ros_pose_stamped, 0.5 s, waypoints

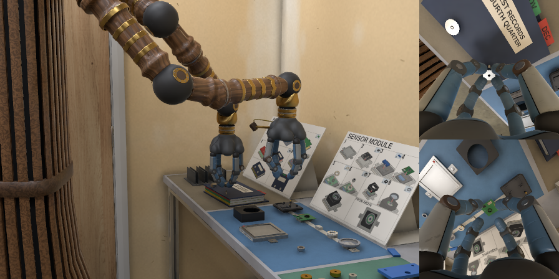R 719 -89 159, -1 1 -100, 92 39 0, 40, tips 0 -30 179, 30 0 179, 0 29 178, -30 0 179. L 542 110 78, 0 1 -100, 87 50 0, 18, tips 0 19 178, 19 0 178, 0 -19 178, -19 0 178. Base. Camera 419 -1686 525, 3 99 -16, 100 -3 0
right_pose: {position: {x: 0.7195, y: -0.0888, z: 0.1592}, orientation: {x: -0.550, y: -0.835, z: -0.004, w: 0.007}}
right_gripper: {position: 0.0395}
right_thumb: {thumb_x: 0.0000, thumb_y: -0.0300, thumb_z: 0.1791}
right_index: {index_x: 0.0301, index_y: -0.0001, index_z: 0.1787}
right_middle: {middle_x: 0.0000, middle_y: 0.0292, middle_z: 0.1784}
right_ring: {ring_x: -0.0297, ring_y: 0.0000, ring_z: 0.1791}
left_pose: {position: {x: 0.5425, y: 0.1097, z: 0.0778}, orientation: {x: -0.502, y: -0.865, z: -0.002, w: 0.004}}
left_gripper: {position: 0.0184}
left_thumb: {thumb_x: 0.0000, thumb_y: 0.0193, thumb_z: 0.1780}
left_index: {index_x: 0.0194, index_y: 0.0004, index_z: 0.1776}
left_middle: {middle_x: 0.0003, middle_y: -0.0187, middle_z: 0.1779}
left_ring: {ring_x: -0.0187, ring_y: 0.0003, ring_z: 0.1777}
base: {forward: 0.0000, left: 0.0000, turn_left: 0.000}

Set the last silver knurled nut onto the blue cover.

right_pose: {position: {x: 0.7194, y: -0.0887, z: 0.1593}, orientation: {x: -0.550, y: -0.835, z: -0.003, w: 0.006}}
right_gripper: {position: 0.0400}
right_thumb: {thumb_x: 0.0000, thumb_y: -0.0299, thumb_z: 0.1792}
right_index: {index_x: 0.0305, index_y: -0.0001, index_z: 0.1790}
right_middle: {middle_x: 0.0000, middle_y: 0.0295, middle_z: 0.1786}
right_ring: {ring_x: -0.0293, ring_y: 0.0000, ring_z: 0.1791}
left_pose: {position: {x: 0.5430, y: 0.1098, z: 0.0608}, orientation: {x: -0.502, y: -0.865, z: -0.002, w: 0.003}}
left_gripper: {position: 0.0037}
left_thumb: {thumb_x: 0.0000, thumb_y: 0.0112, thumb_z: 0.1733}
left_index: {index_x: 0.0071, index_y: 0.0010, index_z: 0.1711}
left_middle: {middle_x: 0.0010, middle_y: -0.0064, middle_z: 0.1714}
left_ring: {ring_x: -0.0060, ring_y: -0.0010, ring_z: 0.1707}
